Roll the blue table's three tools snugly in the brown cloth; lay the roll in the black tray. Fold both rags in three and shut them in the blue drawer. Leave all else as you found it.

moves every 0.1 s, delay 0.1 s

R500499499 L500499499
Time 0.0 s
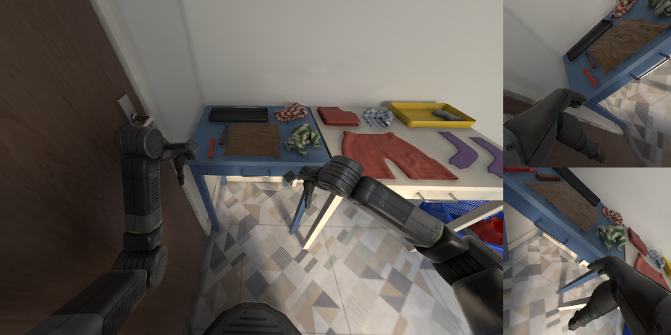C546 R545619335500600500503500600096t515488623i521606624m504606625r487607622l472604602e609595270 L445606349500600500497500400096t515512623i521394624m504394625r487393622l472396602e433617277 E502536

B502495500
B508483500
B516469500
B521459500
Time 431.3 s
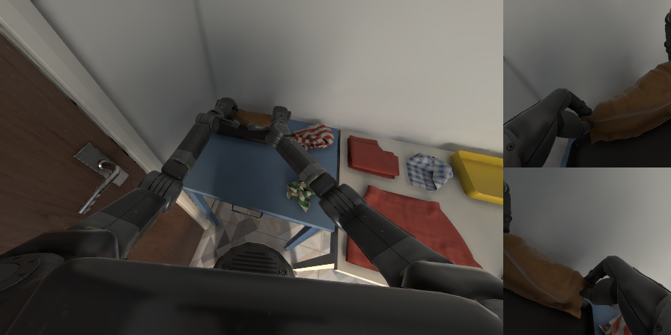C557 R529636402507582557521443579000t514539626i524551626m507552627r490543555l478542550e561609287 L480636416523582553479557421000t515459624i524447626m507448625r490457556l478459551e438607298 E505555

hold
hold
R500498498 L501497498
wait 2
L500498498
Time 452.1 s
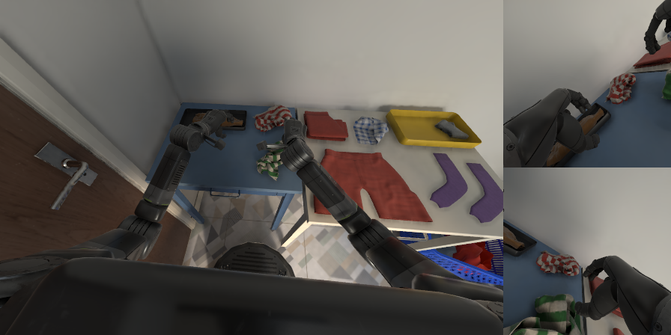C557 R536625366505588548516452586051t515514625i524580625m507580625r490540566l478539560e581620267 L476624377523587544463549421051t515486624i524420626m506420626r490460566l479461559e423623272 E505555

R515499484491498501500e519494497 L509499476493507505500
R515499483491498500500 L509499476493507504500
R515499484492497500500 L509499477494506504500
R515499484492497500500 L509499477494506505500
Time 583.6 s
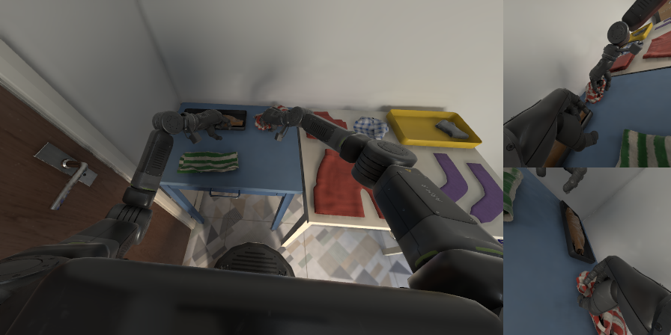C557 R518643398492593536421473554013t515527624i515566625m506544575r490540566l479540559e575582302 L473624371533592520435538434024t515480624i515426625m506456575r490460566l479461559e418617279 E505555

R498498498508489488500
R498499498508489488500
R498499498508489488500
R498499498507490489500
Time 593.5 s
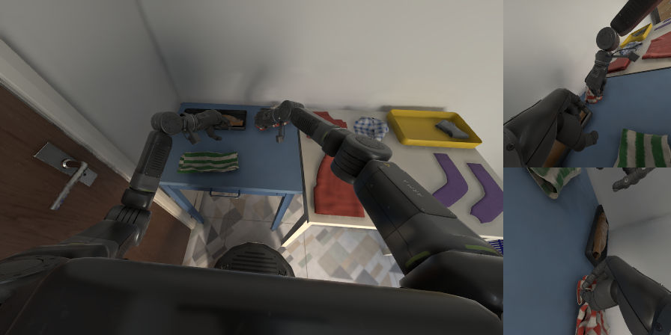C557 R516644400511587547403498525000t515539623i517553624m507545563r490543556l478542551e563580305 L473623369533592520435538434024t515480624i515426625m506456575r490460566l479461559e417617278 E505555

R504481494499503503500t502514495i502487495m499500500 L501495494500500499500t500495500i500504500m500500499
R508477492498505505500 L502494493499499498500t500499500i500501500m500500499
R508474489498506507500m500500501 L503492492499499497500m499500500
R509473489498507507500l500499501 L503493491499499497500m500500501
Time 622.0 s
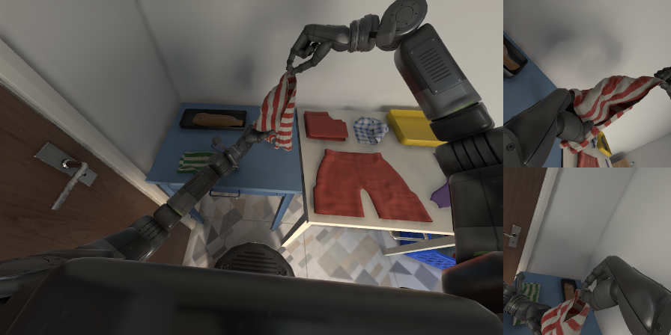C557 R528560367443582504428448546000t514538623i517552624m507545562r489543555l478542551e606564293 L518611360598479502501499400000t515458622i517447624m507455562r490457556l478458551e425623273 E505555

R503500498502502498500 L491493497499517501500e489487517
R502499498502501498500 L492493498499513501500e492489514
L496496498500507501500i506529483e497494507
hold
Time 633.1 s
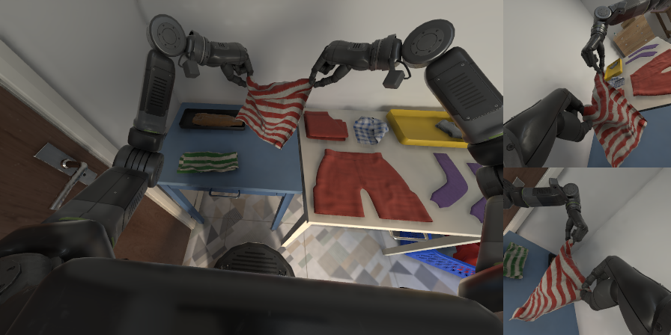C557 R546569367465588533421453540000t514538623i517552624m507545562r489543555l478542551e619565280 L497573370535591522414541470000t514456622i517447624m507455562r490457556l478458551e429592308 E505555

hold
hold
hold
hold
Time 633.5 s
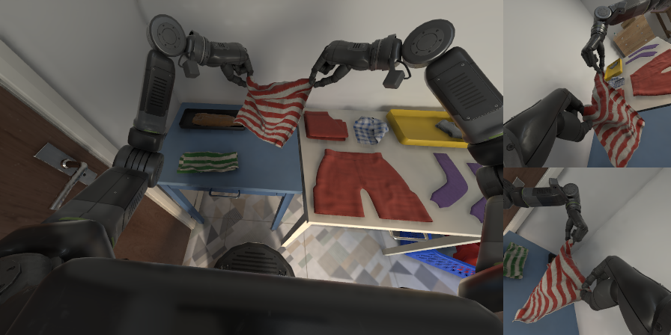C557 R546569367465588533421453540000t514538623i517552624m507545562r489543555l478542551e619565280 L497573370535591522414541470000t514456622i517447624m507455562r490457556l478458551e429592308 E505555

hold
hold
hold
hold
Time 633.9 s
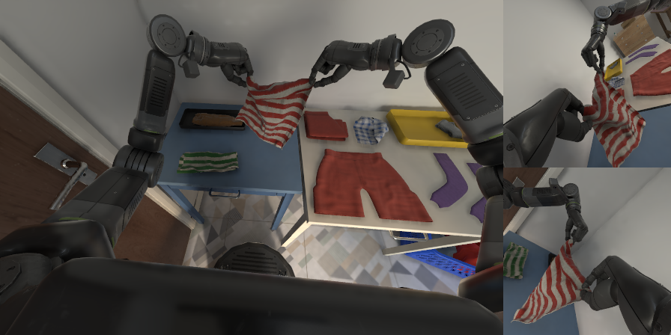C557 R546569367465588533421453540000t514538623i517552624m507545562r489543555l478542551e619565280 L497573370535591522414541470000t514456622i517447624m507455562r490457556l478458551e429592308 E505555

hold
hold
hold
hold
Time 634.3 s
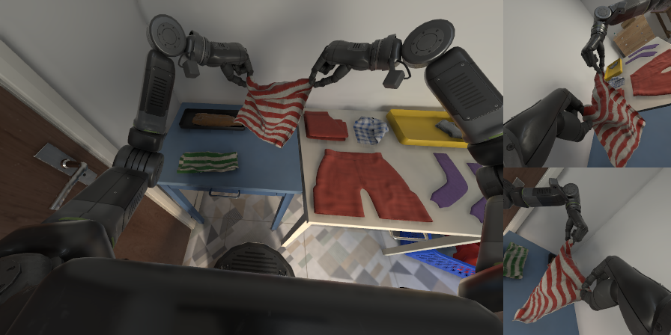C557 R546569367465588533421453540000t514538623i517552624m507545562r489543555l478542551e619565280 L497573370535591522414541470000t514456622i517447624m507455562r490457556l478458551e429592308 E505555

hold
hold
hold
hold
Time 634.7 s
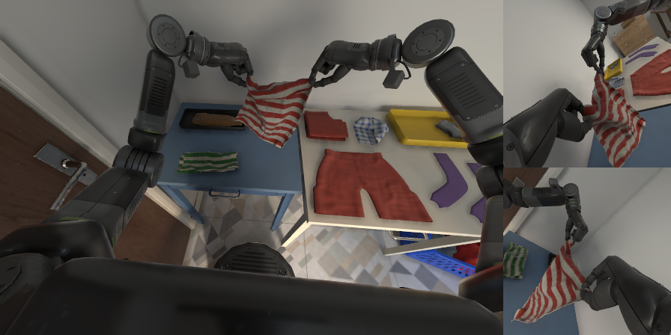C557 R546569367465588533421453540000t514538623i517552624m507545562r489543555l478542551e619565280 L497573370535591522414541470000t514456622i517447624m507455562r490457556l478458551e429592308 E505555

hold
R498500489 L499504489
R498501479 L500509479
R498502471 L500512471
R499501471 L500511471
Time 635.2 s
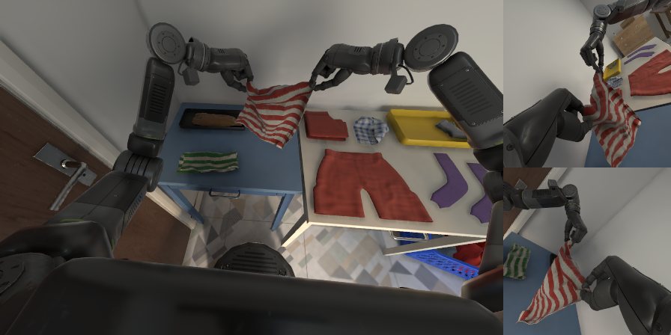C557 R545570362465588533421453540000t514538623i517552624m507545562r489543555l478542551e621565278 L497575365535591522414541470000t514456622i517447624m507455562r490457556l478458551e428594306 E505555

R498502473e513498481 L500512472
R498502474t503517494i503486494e513496481 L500513474
R498503474t503515495i502488495 L500513474
R498502473i502487495 L500512473
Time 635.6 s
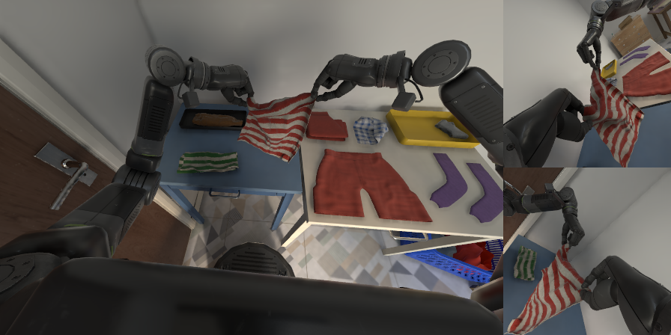C557 R545571352465588533421453540000t515539624i518552624m507545562r489543555l478542551e626565271 L497580355535591522414541470000t514456622i517447624m507455562r490457556l478458551e424601300 E505555

R498502472 L500512472
R498502472 L500512473
R498502473t502516494i501487494 L500512473
R498502473 L500512473e497515482
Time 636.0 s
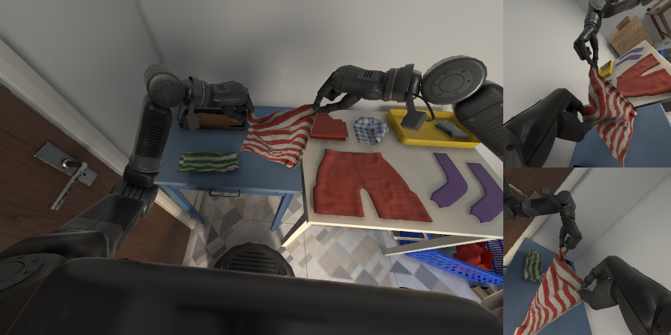C557 R545572341465588533421453540000t515538624i519552625m507545562r489543555l478542551e630564263 L497585345535591522414541470000t514456622i517447624m507455562r490457556l478458551e421607294 E505555

R498502473 L500512473
R498502473 L500512473
R498502473 L500512473
R498502475 L500512474
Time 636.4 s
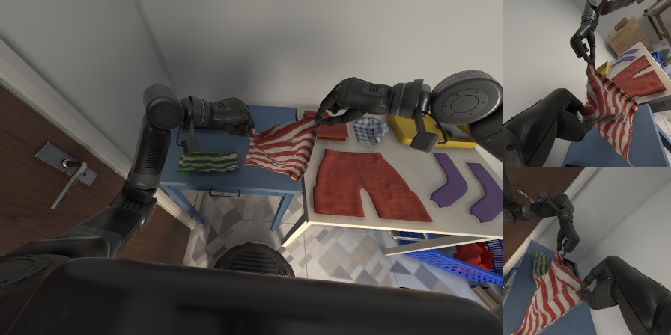C557 R544574331465588533421453540000t515538624i519552625m507545562r489543555l478542551e633563255 L498590335535591522414541470000t514456622i517447624m507455562r490457556l478458551e420613287 E505555

R498501483 L500507483
hold
L499500500
hold
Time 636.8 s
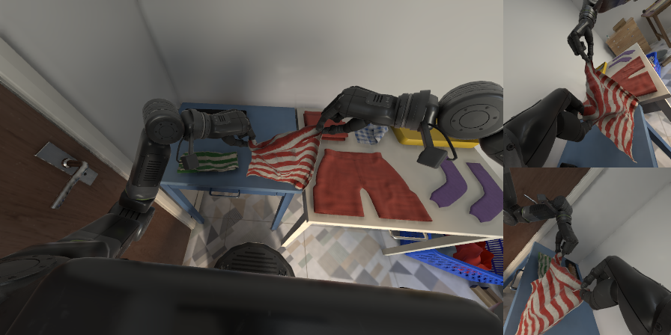C557 R544574325465588533421453540000t515538624i519552625m507545562r489543555l478542551e635561250 L498593329535591522414541470000t514456622i517447624m507455562r490457556l478458551e418616282 E505555

hold
hold
hold
hold
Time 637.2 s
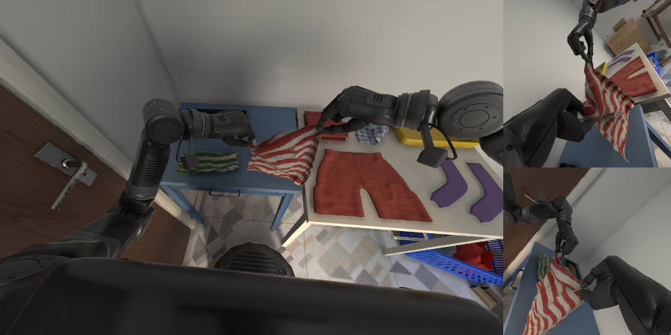C557 R544574326465588533421453540000t515538624i519552625m507545562r489543555l478542551e635561250 L498593329535591522414541470000t514456622i517447624m507455562r490457556l478458551e418616282 E505555

hold
hold
R499499500 L499500500
hold
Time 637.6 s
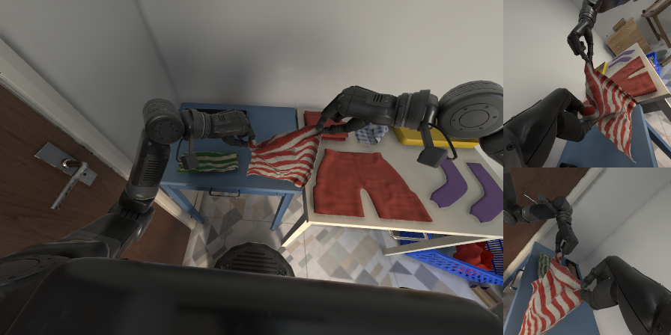C557 R544574326465588533421453540000t515538624i519552625m507545562r489543555l478542551e635561250 L498593329535591522414541470000t514456622i517447624m507455562r490457556l478458551e418616282 E505555

hold
hold
R499499500 L499499500
hold
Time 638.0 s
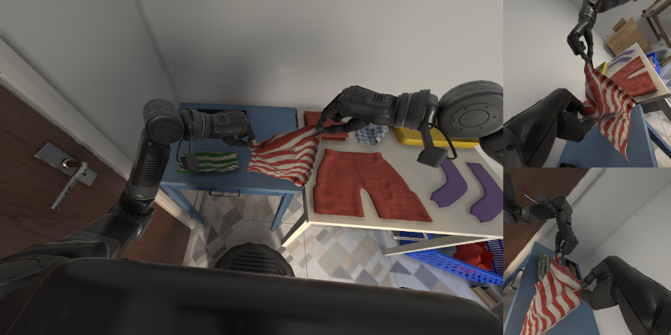C557 R544574326465588533421453540000t515538624i519552625m507545562r489543555l478542551e635561250 L498593329535591522414541470000t514456622i517447624m507455562r490457556l478458551e418616282 E505555

hold
hold
hold
hold
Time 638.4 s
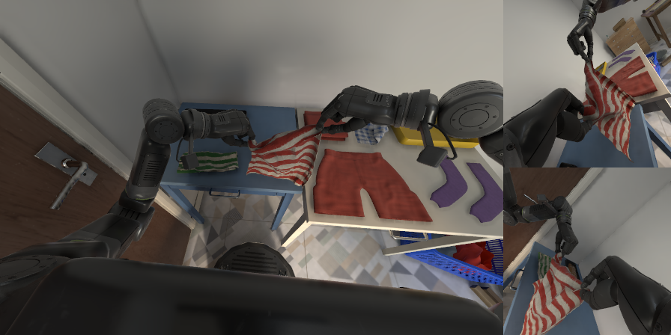C557 R544574326465588533421453540000t515538624i519552625m507545562r489543555l478542551e635561250 L498593329535591522414541470000t514456622i517447624m507455562r490457556l478458551e418616282 E505555

hold
hold
hold
hold
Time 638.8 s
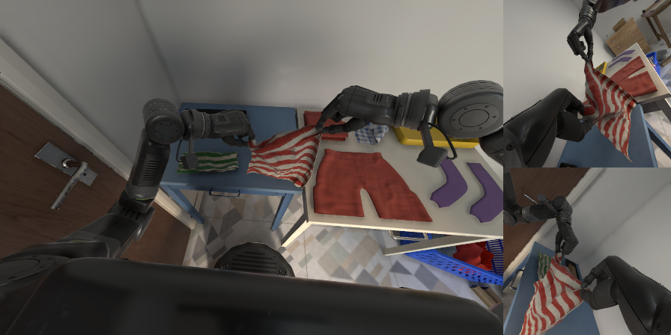C557 R544574326465588533421453540000t515538624i519552625m507545562r489543555l478542551e635561250 L498593329535591522414541470000t514456622i517447624m507455562r490457556l478458551e418616282 E505555

hold
hold
hold
hold
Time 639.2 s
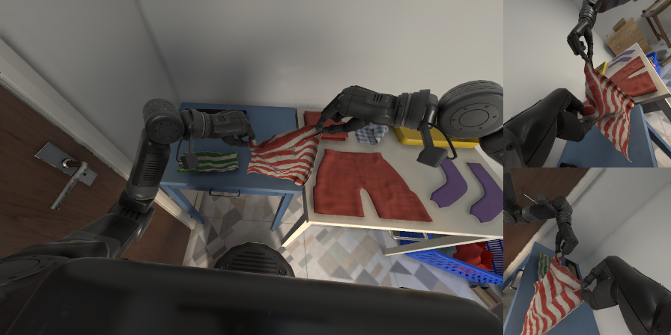C557 R544574326465588533421453540000t515538624i519552625m507545562r489543555l478542551e635561250 L498593329535591522414541470000t514456622i517447624m507455562r490457556l478458551e418616282 E505555

hold
hold
hold
hold
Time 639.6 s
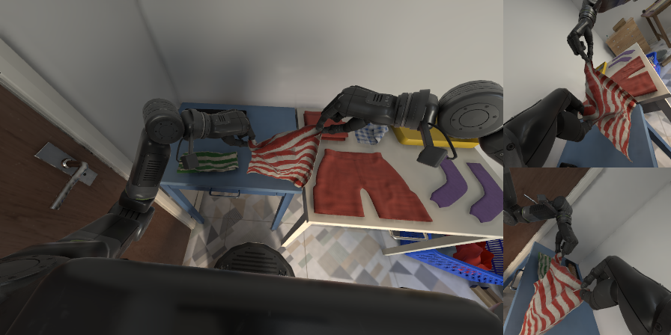C557 R544574326465588533421453540000t515538624i519552625m507545562r489543555l478542551e635561250 L498593329535591522414541470000t514456622i517447624m507455562r490457556l478458551e418616282 E505555

hold
hold
hold
hold
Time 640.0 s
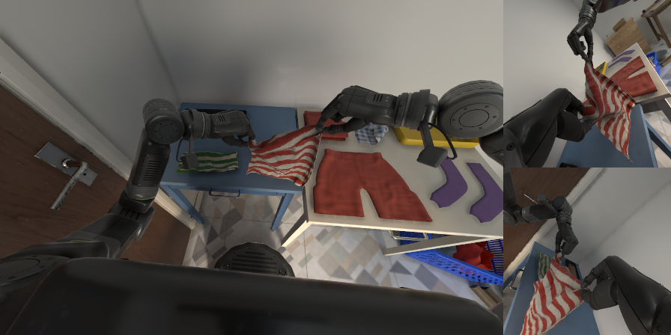C557 R544574326465588533421453540000t515538624i519552625m507545562r489543555l478542551e635561250 L498593329535591522414541470000t514456622i517447624m507455562r490457556l478458551e418616282 E505555

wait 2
R496506502 L496507502
R493514505 L493515504
R491520506 L491520506
R492519507 L492519507
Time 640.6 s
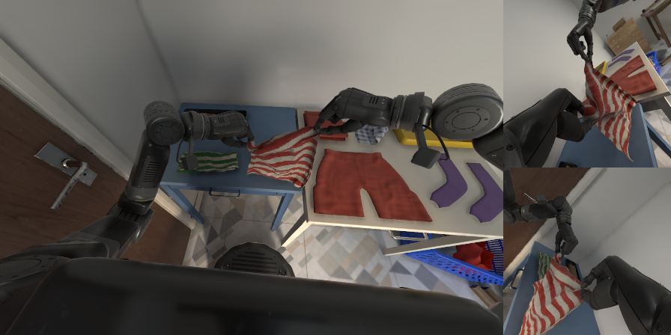C557 R543577327465588533421453540000t515538624i519552625m507545562r489543555l478542551e635562251 L497596330535591522414540470000t514456622i517447624m507455562r490457556l478458551e417616280 E505555

R495514510 L494515510
R498509514 L497511513
R500506517 L499507515
R500506517e496502511 L499507516
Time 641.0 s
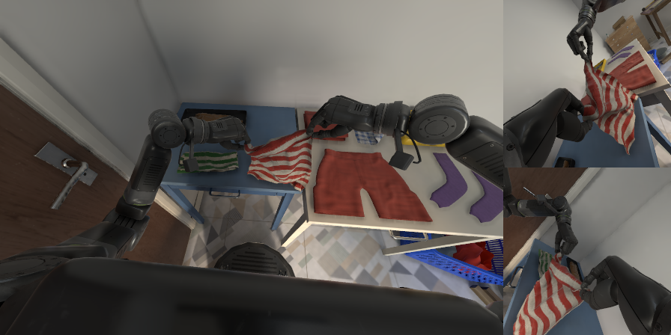C557 R541583331465588533421453540000t515538624i519552625m507545562r489543555l478542551e633566255 L495602334535591522414541470000t514456622i517447624m507455562r490457556l478458551e415618276 E505555

R500506517e496503510 L499507516
R500505516 L499507515
R500506517 L499507514
R500508517 L499508514
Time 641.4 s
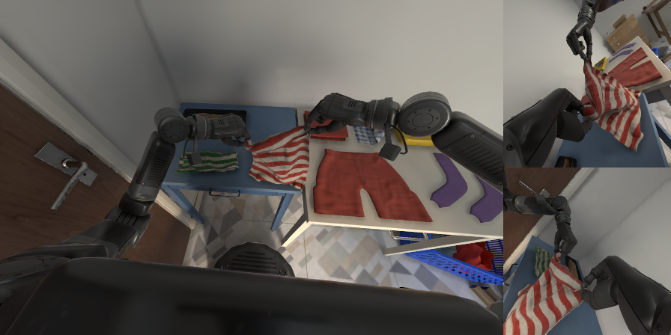C557 R541586337465588533421453540000t515538624i519552625m507545562r489543555l478542551e631567259 L495605340535591521414541470000t514456622i517447624m507455562r490457556l478458551e416617278 E505555

R501510517 L500508514e506501503
R501510516501500500500 L500508514e507501503
R501509516 L500508514
R500508516 L500508513
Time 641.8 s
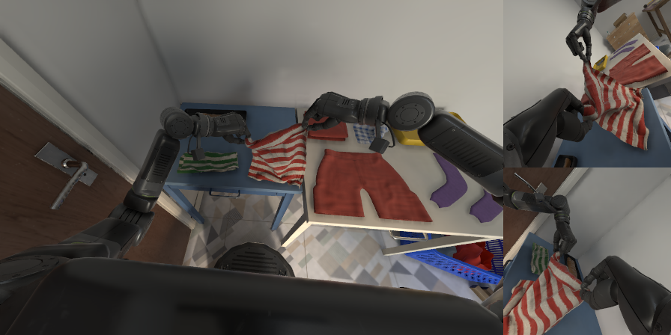C557 R542590344465588533421453540000t515538624i519552625m507545562r489543555l478542551e629570263 L495609346535591521414540470000t514456622i517447624m507455562r490457556l478458551e418617279 E505555

R500508516 L500508513
R501509516 L499508513
R501511516 L499508513
R501512517 L500510512
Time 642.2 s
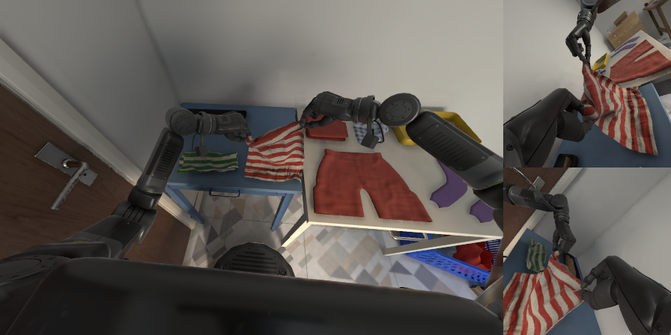C557 R542593351465587533421453539000t515538624i519552625m507545562r489543555l478542551e626573267 L495613352535591521414541470000t514456622i517447624m507455562r490457556l478458551e420617281 E505555

R501513516 L501511512
R502513516 L501511512
R502513516 L500510512
R501513516 L500510512
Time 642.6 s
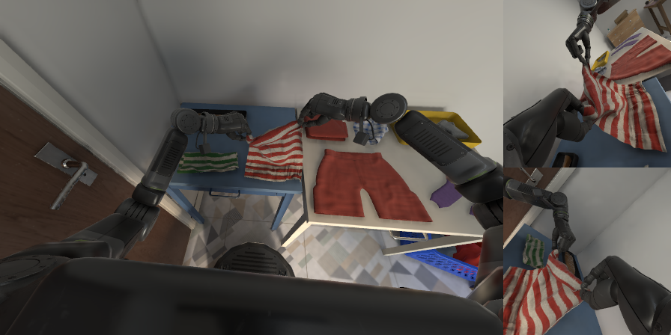C557 R543599357465587533421453539000t515538624i519552625m507545562r489543555l478542551e623577270 L495617357535591521414541470000t514456622i517447624m507455562r490457556l478458551e421617282 E505555

R501513516 L500511511
R501512515 L500510510
R501508510 L500506507
hold
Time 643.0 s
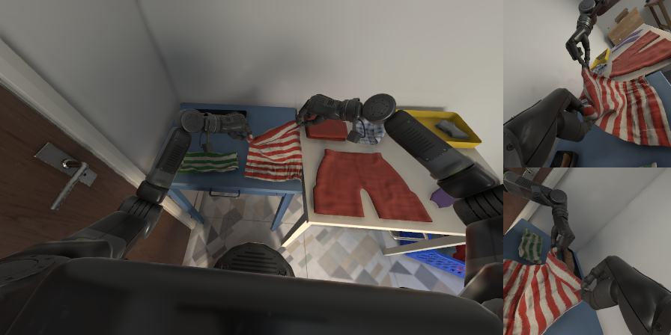C557 R544604364465587533421453539000t515538624i519552625m507545562r489543555l478542551e619581274 L496622361535591521414541470000t514456622i517447624m507455562r490457556l478458551e423616283 E505555

hold
L499499498
hold
hold
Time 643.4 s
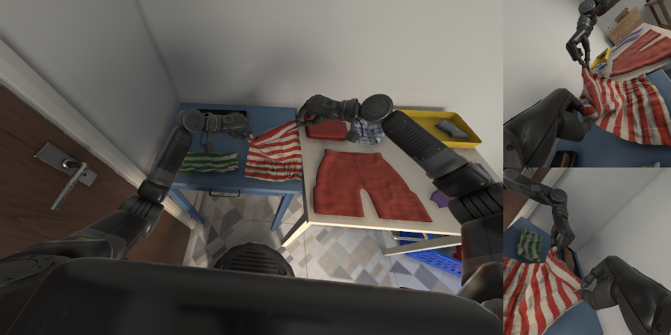C557 R544605365465587533421453539000t515538624i519552625m507545562r489543555l478542551e618581274 L496622362535591522414541470000t514456622i517447624m507455562r490457556l478458551e424616284 E505555

hold
R499505506e496500506 L499502506
R499511513 L499506512
R498516518499500500500 L499509515
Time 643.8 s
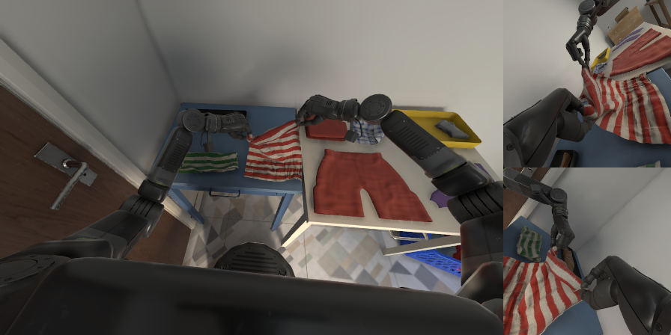C557 R544607367465587534421453539000t515538624i519552625m507545562r489543555l478542551e618581275 L495623364535591522414541470000t514456622i517447624m507455562r490457556l478458551e424616284 E505555

R498517518 L498509515
R497516517 L498508515501500500500
R498516516 L498508515
R499515516 L499508513
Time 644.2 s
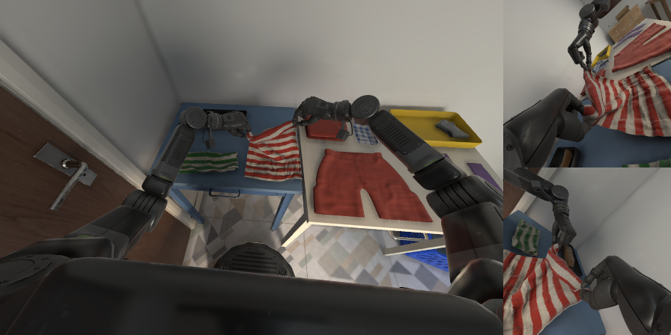C557 R543613374465588533421453540000t515538624i519552625m507545562r489543555l478542551e612584279 L495627370535591522414541470000t514456622i517447624m507455562r490457556l478458551e426614287 E505555

R500516516 L499508513
R500515515 L498508512
R499516515 L498509512
R500515515 L498508512
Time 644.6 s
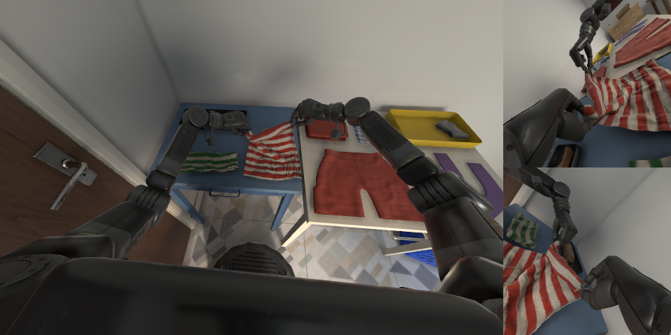C557 R543620380464588533421453540000t515538624i519552625m507545562r489543555l478542551e605587284 L495631375535591522414541470000t514456622i517447624m507455562r490457556l478458551e428613290 E505555

R500515515 L499507512
R501514513 L499507510
R501513512 L499506509
R502512511 L499506508
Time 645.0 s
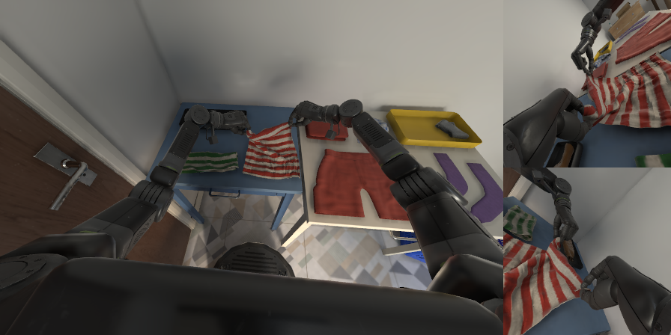C557 R544626386464588533421453540000t515538624i519552625m507545562r489543555l478542551e598590288 L494634380535591522414541470000t514456622i517447624m507455562r490457556l478458551e431611292 E505555

R501511511 L500505508
R501511510 L500505509
R501510510 L500505508
R501507507 L500503505
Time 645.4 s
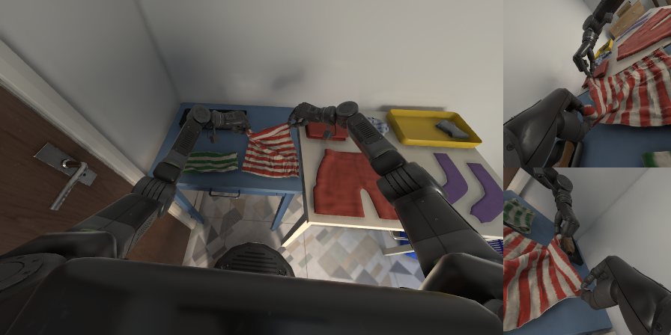C557 R544631391464588533421453540000t515538624i519552625m507545562r489543555l478542551e592590292 L494637384535591522414541470000t514456622i517447624m507455562r490457556l478458551e433609295 E505555

R500502502500500499500 L500500501
hold
hold
hold
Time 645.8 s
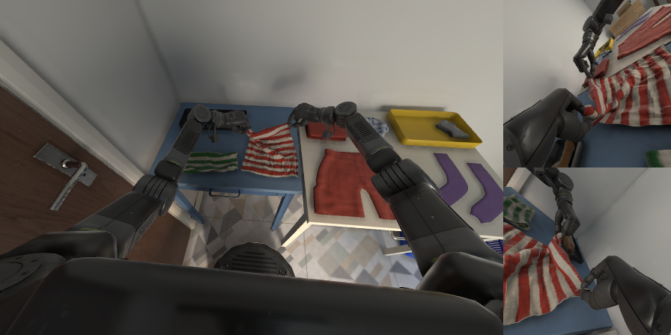C557 R545633392465588533421454540000t515538624i519552625m507545562r489543555l478542551e589589294 L495637384535591522414541470000t514456622i517447624m507455562r490457556l478458551e434609296 E505555

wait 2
R500498497
R501497495 L499499500
R501497493
R502497492 L498499500
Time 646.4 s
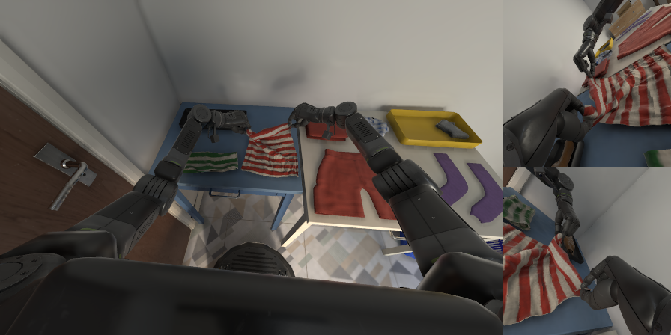C557 R545633391465588533421454540000t515538624i519552625m507545562r489543555l478542551e590590293 L494638385535591522414541470000t514456622i517447624m507455562r490457556l478458551e434609296 E505555

R501497492500500501500
R501497493 L498499500
R501497493
R501497493e509499496 L498499500
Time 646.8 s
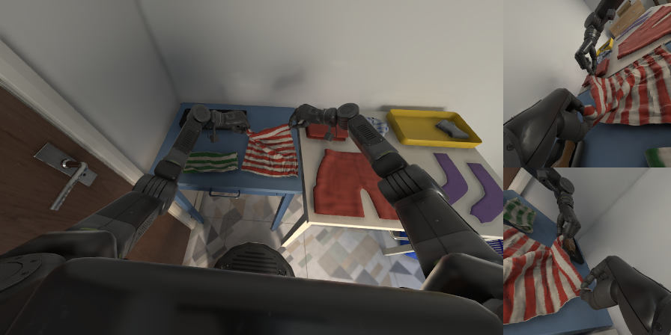C557 R545632389465588533421453540000t515538624i519552625m507545562r489543555l478542551e593591290 L494638385535591522414541470000t514456622i517447624m507455562r490457556l478458551e434608296 E505555

R501497493e508499496 L498499499500500501500
R501497493e507499496
R500498493
R500499492 L499500499
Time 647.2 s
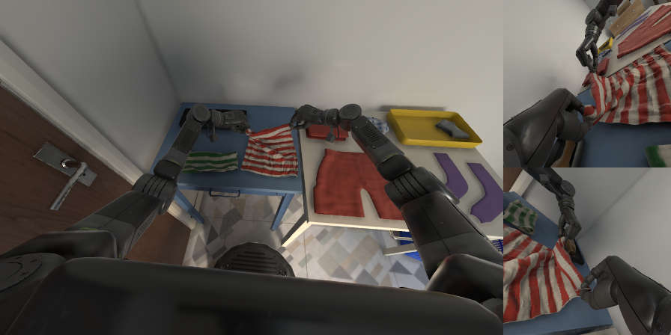C557 R546631386465588533421453540000t515538624i519552625m507545562r489543555l478542551e596591288 L493637385535591522413540470000t514456622i517447624m507455562r490457556l478458551e434608296 E505555

R501499493
R500499493
R500499493 L499499499
R500500493
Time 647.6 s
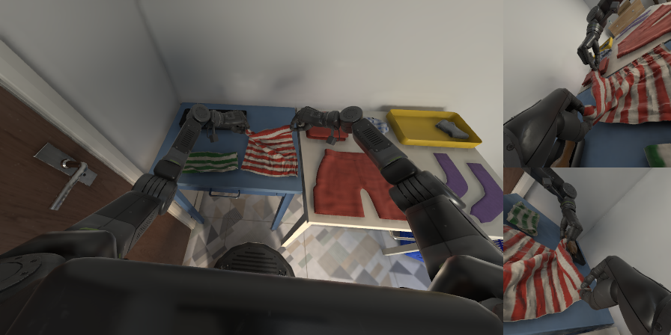C557 R546631384465588533421453540000t515538624i519552625m507545562r489543555l478542551e599592286 L493638385534591522413540470000t514456622i517447624m507455562r490457556l478458551e434608296 E505555

R500500493
R500499493 L499500499
R500499493
hold
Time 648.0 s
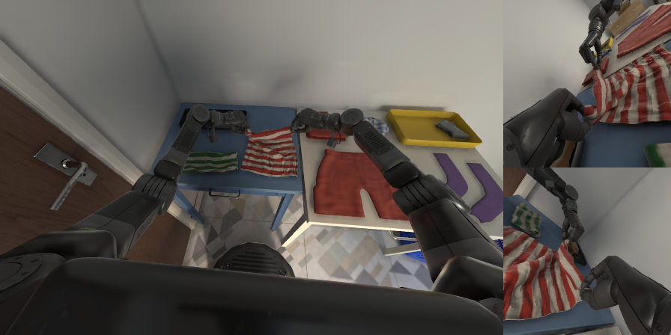C557 R546632382464588533421453540000t515538624i519552625m507545562r489543555l478542551e601592284 L493638385534591522413540470000t514456622i517447624m507455562r490457556l478458551e434608296 E505555

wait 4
L500498499
hold
L500498499
hold
hold
R500499498 L499499499494496498500
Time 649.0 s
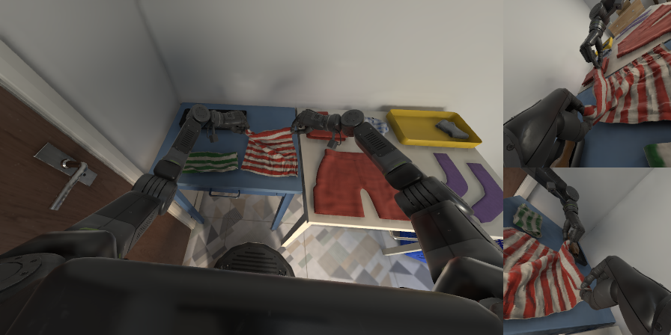C557 R546632381464588533421453540000t515538624i519552625m507545562r489543555l478542551e601593283 L493638385534591522413540470000t514456622i517447624m507455562r490457556l478458551e434608296 E505555

R500499497 L499499499489491496500
R500499496 L498499499487489496500
R499499496 L499499499487489496500
R499500496 L498499499486489496500
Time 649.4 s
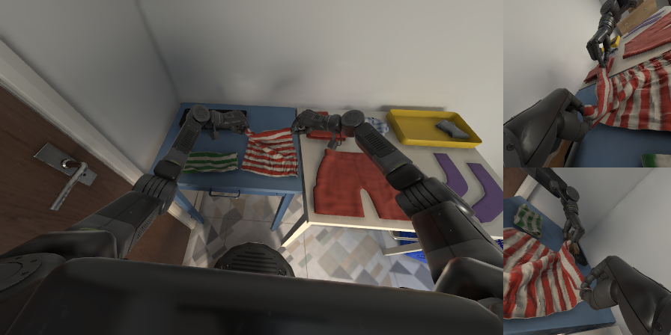C557 R546632380464588533421453540000t515538624i519552625m507545562r489543555l478542551e602593283 L493638385536592515418539458000t514456622i517447624m507455562r490457556l478458551e434608296 E505555

R499500496 L498499499486488495500
R500500496 L498499499487488495500
R500499496501500500500 L499499499487488496500
R500499497 L499499500487489496500
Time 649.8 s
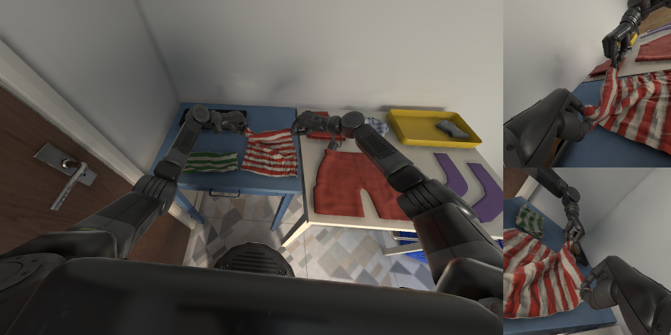C557 R546632379464588533421453540000t515538624i519552625m507545562r489543555l478542551e603593282 L493638384541591503428534439000t514456622i517447624m507455562r490457556l478458551e434609296 E505555

R499499497 L498499500487489496500
R499500497 L497499500486489496500
R499500496 L498499499486489496500
R499500496 L498499499487489496500
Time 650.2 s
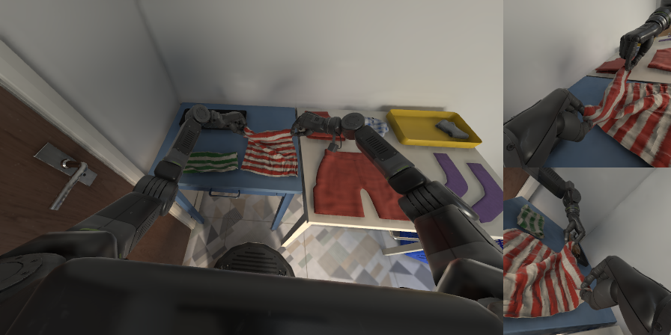C557 R546633378464587533421453540000t515538624i519552625m507545562r489543555l478542551e603594281 L492638384546589493441525423000t514456622i517447624m507455562r490457556l478458551e434609296 E505555

R499500496 L498500498487488496500
R500500496 L498500499486488495500
R500499496500500499500 L498500499486489495500
R500499496 L498500499487489496500
